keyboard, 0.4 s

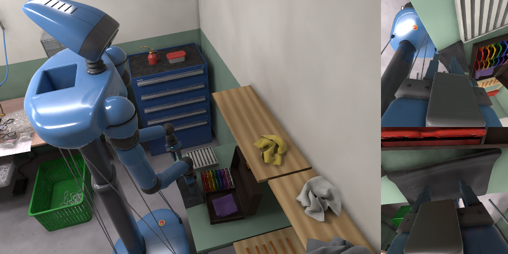R -138 1432 1078, -1 100 -1, 29 0 -96, 72. L -209 1345 1236, 15 96 -23, 94 -21 -28, 30. Base. Camera 1463, -6 66 75, 100 9 0

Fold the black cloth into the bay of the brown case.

R> f10 w1
